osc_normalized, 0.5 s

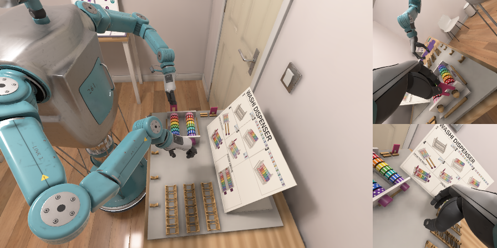R 463 -187 129, 0 0 -100, 99 12 0, 40, tips 15 19 124, 23 75 126, 7 74 125. L 410 118 120, 23 -17 -96, -12 97 -20, 0, tips 15 -40 124, 23 -55 125, 6 -53 125. Base. Camera 470 -543 760, 1 63 -78, 100 2 4

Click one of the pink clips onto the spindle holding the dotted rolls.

[0.000, 0.000, 0.000, 0.000, 0.000, 0.000, 0.15, 0.000, 0.000, 0.000, 0.000, 0.000, 0.000, 0.000, 0.000, 0.000, 0.006, -0.029, -0.016, 0.025, -0.015, -0.099, 1.00, 0.000, 0.000, 0.000, 0.000, 0.000, 0.000, 0.000, 0.000, 0.000, 0.000, 0.000, 0.000]
